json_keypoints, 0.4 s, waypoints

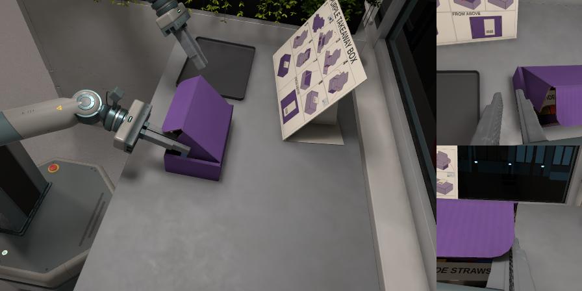R 604 -29 907, 96 -7 -27, -10 -99 -8, 2. L 590 241 963, 61 -25 -75, -5 -96 28, 22. Base. Camera 721 -516 1565, -4 61 -79, 99 16 7
{"right": {"points": [488.5, -19.7, 938.5, 604.9, -17.6, 907.4, 602.7, -39.5, 905.7]}, "left": {"points": [517.1, 270.6, 1053.5, 589.1, 220.6, 968.9, 591.1, 260.9, 957.2]}, "base": [0.0, 0.0, 0.000]}

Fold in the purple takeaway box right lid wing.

{"right": {"points": [488.8, -20.3, 938.2, 605.2, -18.9, 907.3, 603.3, -39.1, 905.6]}, "left": {"points": [627.7, 230.6, 1089.6, 663.9, 163.8, 994.3, 666.8, 202.3, 977.7]}, "base": [0.0, 0.1, 0.000]}
